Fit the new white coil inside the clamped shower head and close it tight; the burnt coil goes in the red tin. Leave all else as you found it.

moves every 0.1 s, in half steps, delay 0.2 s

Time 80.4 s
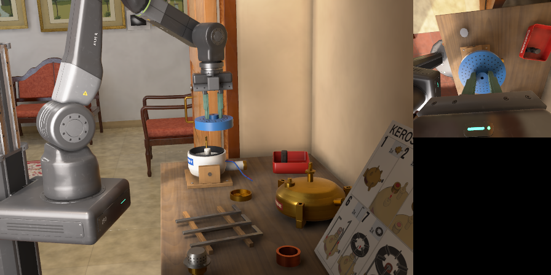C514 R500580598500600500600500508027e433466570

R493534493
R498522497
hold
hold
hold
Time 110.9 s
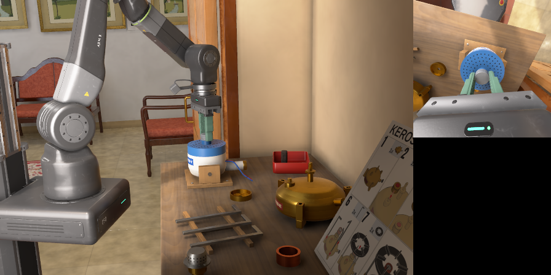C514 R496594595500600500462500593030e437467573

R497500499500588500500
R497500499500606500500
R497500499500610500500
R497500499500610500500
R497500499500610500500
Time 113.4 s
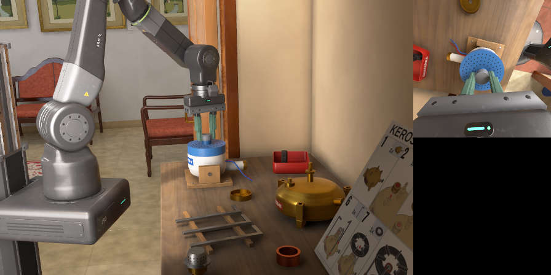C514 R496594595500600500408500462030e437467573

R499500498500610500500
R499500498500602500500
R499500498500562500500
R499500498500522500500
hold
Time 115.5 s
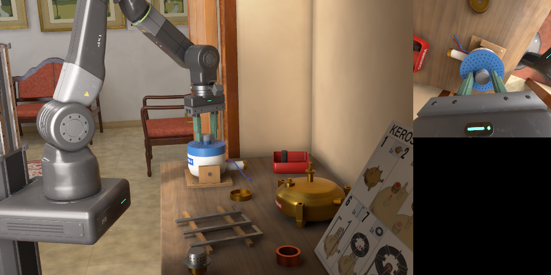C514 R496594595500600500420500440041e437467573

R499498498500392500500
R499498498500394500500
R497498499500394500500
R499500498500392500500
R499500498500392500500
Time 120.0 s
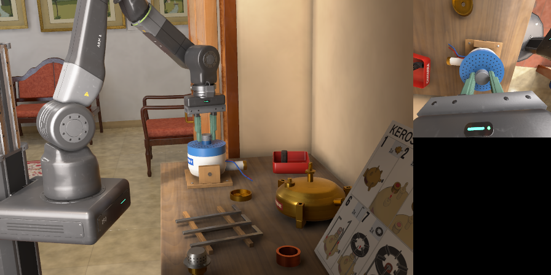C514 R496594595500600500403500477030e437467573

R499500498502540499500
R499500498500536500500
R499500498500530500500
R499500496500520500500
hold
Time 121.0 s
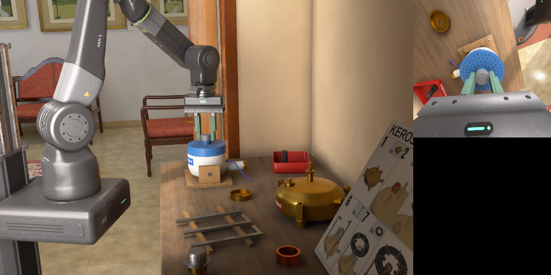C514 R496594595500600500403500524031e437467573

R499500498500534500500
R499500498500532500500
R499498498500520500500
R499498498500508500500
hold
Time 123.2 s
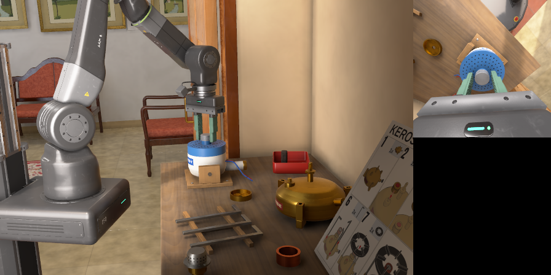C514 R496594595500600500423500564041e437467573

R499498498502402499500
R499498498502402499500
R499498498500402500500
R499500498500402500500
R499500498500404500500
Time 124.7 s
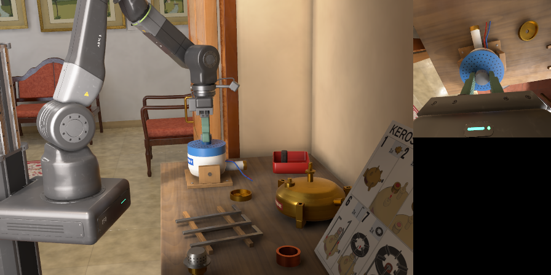C514 R496594595500600500497500400031e437467573

hold
R499498498500516500500
R499498498500532500500
R499498498500540500500
R499500498500486500500
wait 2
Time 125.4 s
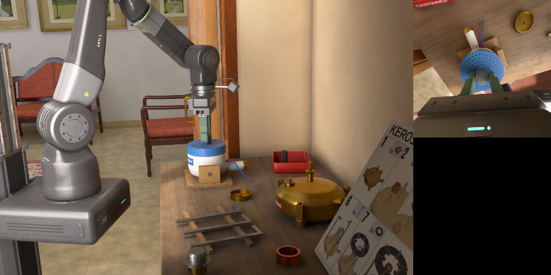C514 R496594595500600500481500402031e437467573

hold
hold
R499500498500510500500
R499500498500524500500
R499500498500534500500
R499500498500538500500
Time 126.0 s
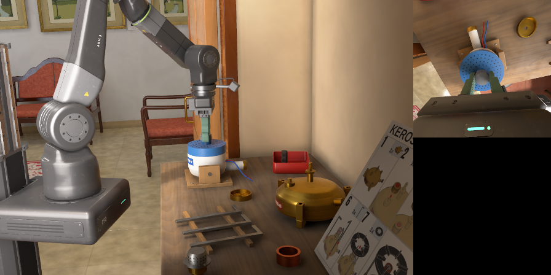C514 R496594595500600500488500401031e437467573

R499500498500538500500
R499498498500536500500
R499498498500534500500
R499498498500532500500
R499500498500522500500
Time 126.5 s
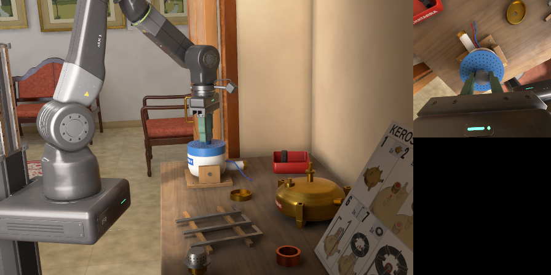C514 R496594595500600500458500409031e437467573

hold
hold
R499500498500502500529
hold
hold
hold
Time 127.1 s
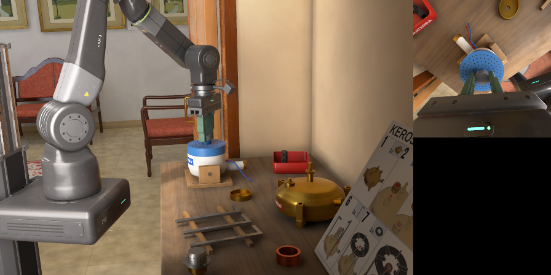C514 R496594595500600500448500415031e437467573

hold
R499498498
R499496498
R499486498
R499472498
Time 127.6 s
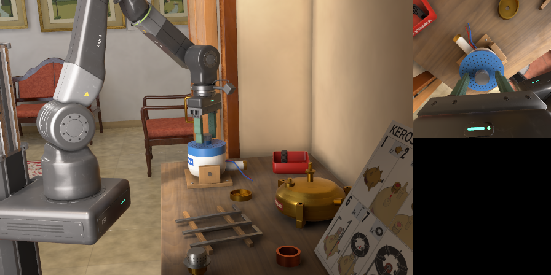C514 R496594595500600500447500415060e437467573

R497446499
R493424500
R481414496
R471414495
R463426495
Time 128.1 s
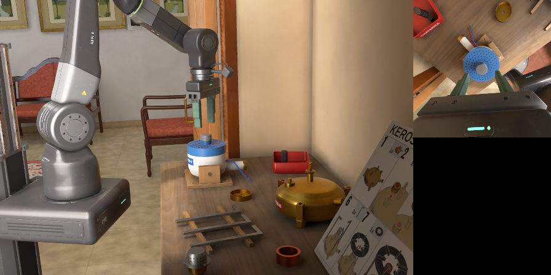C514 R495580595500600500447500415060e430464568

R462444496
R472464497
R482480498
R492492498
hold
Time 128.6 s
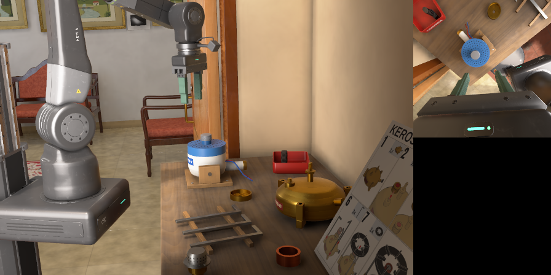C514 R486565594500600500447500415060e414461557

hold
hold
hold
hold
hold
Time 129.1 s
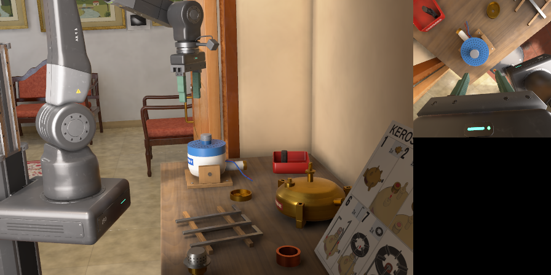C514 R485564594500600500447500415060e413461556

hold
hold
hold
hold
hold
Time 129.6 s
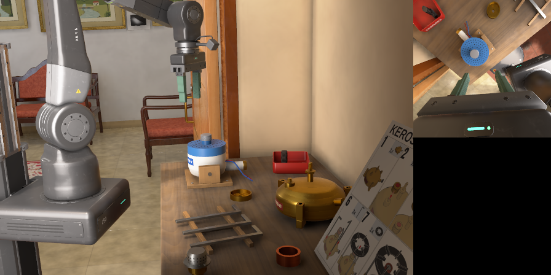C514 R485564594500600500447500415060e413461556

done
